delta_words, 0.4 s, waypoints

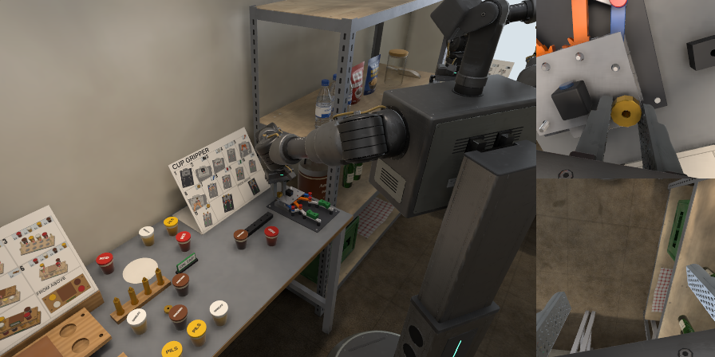R 636 507 1264, 0 100 0, -94 0 34, 110. L 36 917 1267, 0 100 0, -94 0 -35, 26. Base. Camera 983, -1 55 83, 100 1 0

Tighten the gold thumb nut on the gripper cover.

R right 0 tipaway 0 L right 0 cw 47 close 12 B500500500
